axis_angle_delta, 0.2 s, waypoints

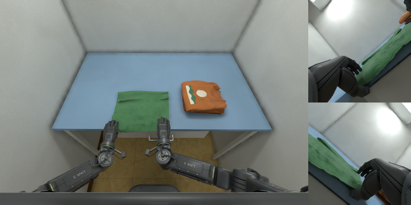R 452 -32 825, 67 0 -74, 74 0 67, 45, tips 12 10 104, 18 67 105, 3 68 105, -10 69 102, -23 70 91. L 446 208 801, 66 0 -75, -75 -1 -66, 43, tips 13 -11 105, 18 -67 106, 3 -66 105, -10 -69 102, -23 -70 92. Base. Head 0 54. Camera 125 1 1499, 58 0 -81, 0 -100 0

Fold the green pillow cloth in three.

right position: 0.0 0.0 0.0; gripper: 4.5; thumb: 0.0 0.0 0.0; index: 0.0 0.0 0.0; ring: 0.0 0.0 0.0; little: 0.0 0.0 0.0
left position: 0.5 -0.1 0.8; gripper: 4.4; thumb: 0.0 0.0 0.0; index: 0.0 0.0 0.0; middle: 0.0 -0.1 0.1; ring: 0.0 0.0 0.0; little: 0.0 0.0 0.0
base: 0.0 0.0 0.0
